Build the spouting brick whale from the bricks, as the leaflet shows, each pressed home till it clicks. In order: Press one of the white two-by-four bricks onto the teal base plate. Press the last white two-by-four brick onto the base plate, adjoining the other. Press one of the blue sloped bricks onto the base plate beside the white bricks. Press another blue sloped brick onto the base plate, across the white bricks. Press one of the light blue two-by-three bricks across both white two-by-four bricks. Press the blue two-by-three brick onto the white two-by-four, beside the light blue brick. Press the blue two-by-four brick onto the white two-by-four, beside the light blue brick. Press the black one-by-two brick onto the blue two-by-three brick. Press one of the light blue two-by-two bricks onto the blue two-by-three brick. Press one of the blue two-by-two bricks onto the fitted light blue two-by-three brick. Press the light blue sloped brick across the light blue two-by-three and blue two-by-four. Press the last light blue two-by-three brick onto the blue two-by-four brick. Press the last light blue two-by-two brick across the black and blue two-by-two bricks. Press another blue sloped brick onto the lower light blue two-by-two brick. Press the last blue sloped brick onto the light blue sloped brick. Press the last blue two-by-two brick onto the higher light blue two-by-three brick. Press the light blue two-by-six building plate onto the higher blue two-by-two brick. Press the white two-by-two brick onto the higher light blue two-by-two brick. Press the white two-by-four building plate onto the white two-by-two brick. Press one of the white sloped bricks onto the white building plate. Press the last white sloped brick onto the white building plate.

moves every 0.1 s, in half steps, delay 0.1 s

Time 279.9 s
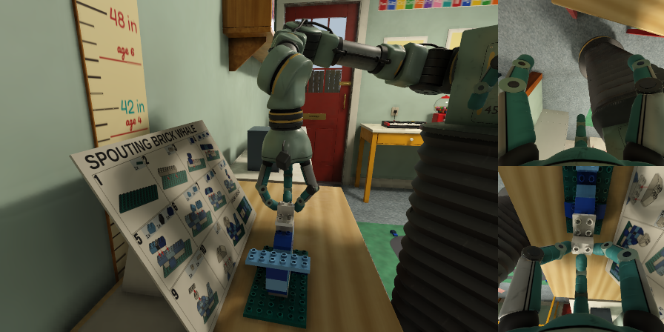C516 R520554369507600507424501565021t500477646i518517646m494504639e533472431 L592505326500600500447500585142t500582647i571459647m429459647e619464266

R501496504t500496500i504501500m496503501
R503492503t500493500i507501500m487507504
R501490502t500494501i505499501m485508506
R501482502t500497501i504498501m486508506
R503474503i502498501m491505504
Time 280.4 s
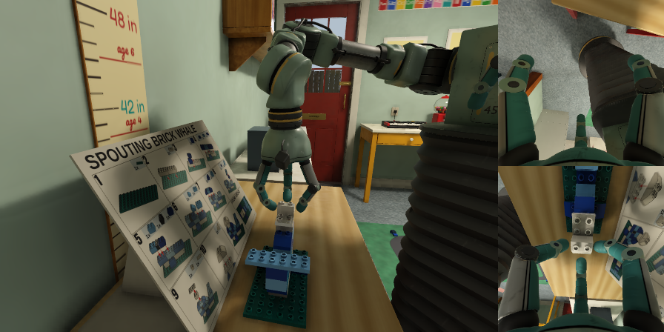C516 R520553370507600507424501565039t500469646i525517646m481511643e533471431 L592505326500600500447500585142t500582647i571459647m429459647e619464266

R505462506m494503502
R515456511498500501500
R541460528495500504500
R569472547492500509500
R581484555490500510500
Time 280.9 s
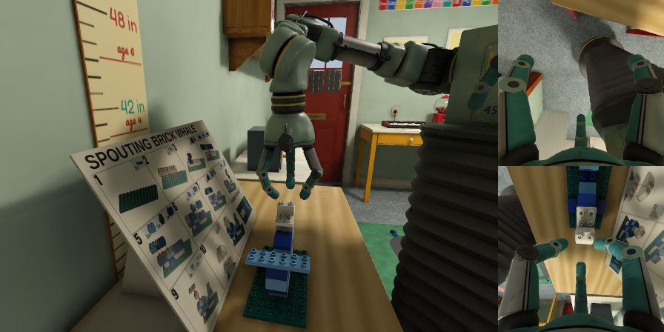C516 R524546372506600505424501565045t500469647i526516647m474515646e535466438 L592505326500600500447500585142t500582647i571459647m429459647e619464266

R577494550490500510500
R559500537
R539504525497500503500
R519502513
R508502506
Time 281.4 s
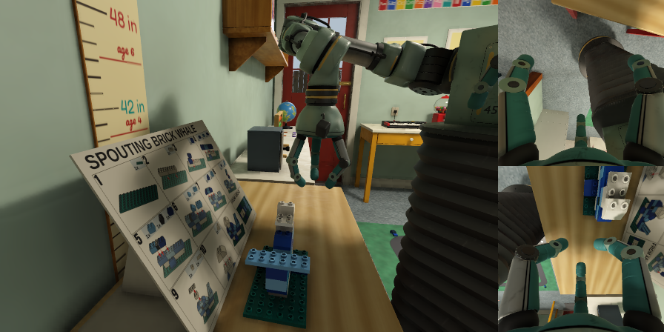C516 R537545380500600500424500565045t500469647i526516647m474515646e536465448 L592505326500600500447500585142t500582647i571459647m429459647e619464266

hold
hold
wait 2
R503508503e499512493 L501508504e503514497
R503524503e499530493 L501526504e503530497
R503544503e499548493 L501544504e503550497
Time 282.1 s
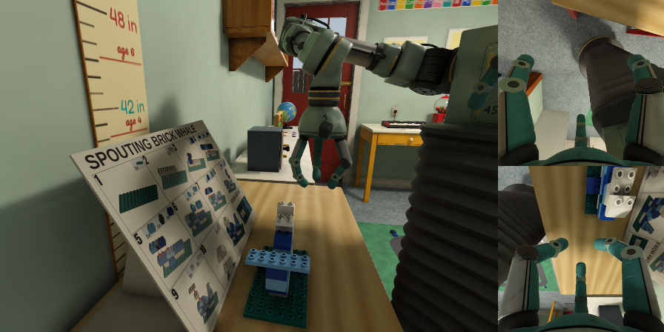C516 R537546380500600500424500565045t500469647i526516647m474515646e536467448 L592505326500600500447500585142t500582647i571459647m429459647e619466266

R500554503e498560494 L503554503e503560497
R500554503e498558494 L503552503e503558497
R500544503e498548494 L503542503e503548497
L501524504
hold
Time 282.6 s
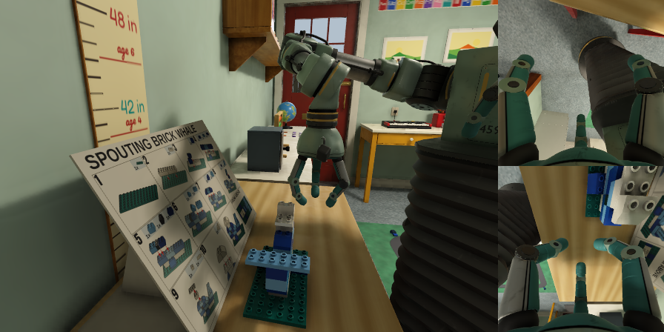C516 R537556380500600500424500565045t500469647i526516647m474515646e536476448 L592516326500600500447500585142t500582647i571459647m429459647e619475266

hold
hold
hold
R496502514498502501500
R489504527
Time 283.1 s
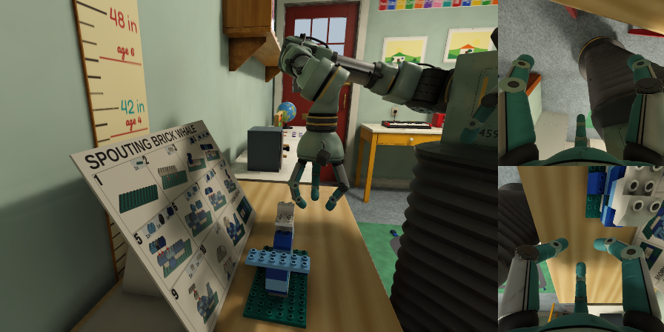C516 R537558380500600500424500565045t500469647i526516647m474515646e536477448 L592517327500600500447500585142t500582647i571459647m429459647e619476266

R476508556500504500500
R461510581500504500500
R447514608500506500500
R435518626500508500500
R431520637500508500500
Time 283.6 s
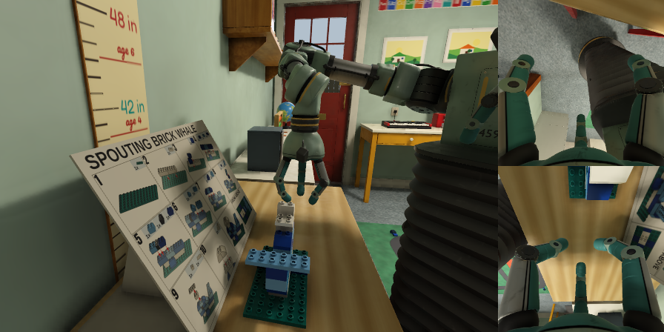C516 R528560397500600500427500568045t500469647i526516647m474515646e539480465 L592517327500600500447500585142t500582647i571459647m429459647e619477266

R429520641500508500500
R428520639500508500500
R428520639500510500500e535536575
R429520631e531534560
R432520623501508502500e525532547
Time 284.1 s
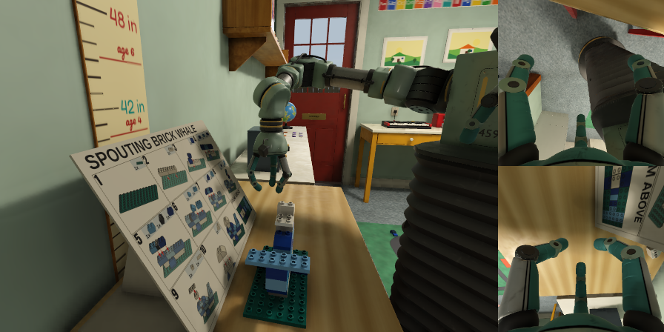C516 R512565426501600499431501573045t500469647i526516647m474515646e549487486 L592517327500600500447500585142t500582647i571459647m429459647e619477266

R437518603501506502500
R445516587498506501500
R451514569498504501500
R456514560e498522501
R457512548498502501500
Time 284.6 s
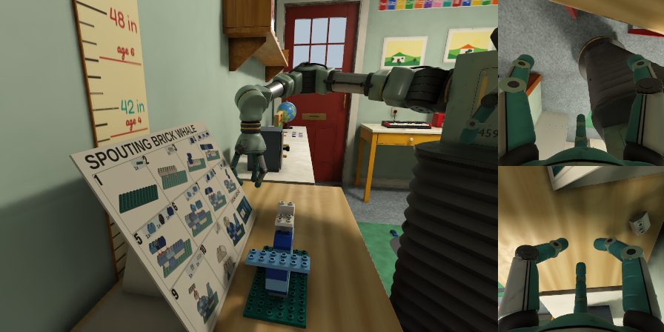C516 R500568445500600499434501575045t500469647i526516647m474515646e552491492 L592517327500600500447500585142t500582647i571459647m429459647e619477266

R456512538
R454512530
R454512520
R451512509501498502500
R450514502501496502500
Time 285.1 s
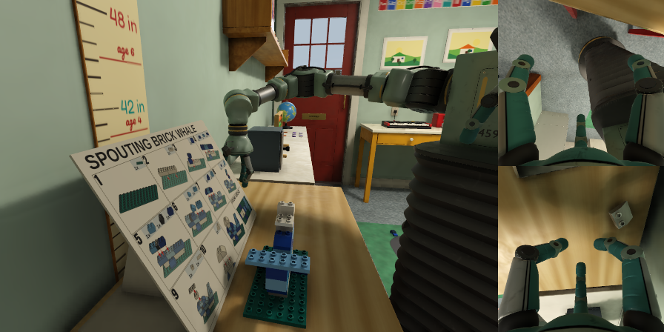C516 R490571451500600498434502576045t500469647i526516647m474515646e549494488 L592517327500600500447500585142t500582647i571459647m429459647e619477266

R448512491501492502500
R450512487502490499500
R455510483503490500500
R462508482501490502500
R473506486501492502500
